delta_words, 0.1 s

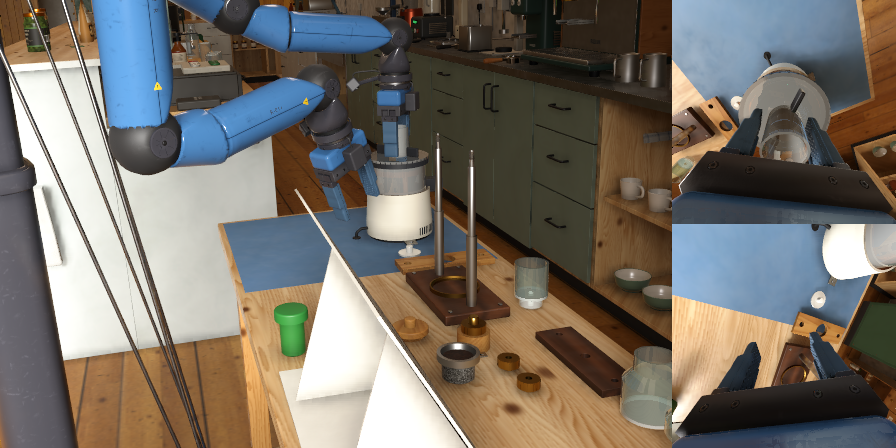R 17 374 1305, 25 94 23, 69 -34 64, 70. L 109 337 1562, 0 100 0, 39 0 92, 60. Base. Camera 524, -2 30 95, 100 5 0

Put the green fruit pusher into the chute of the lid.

R left 4 up 1 near 11 tipnear 1 cw 1 L up 11 tipaway 0 B500500500
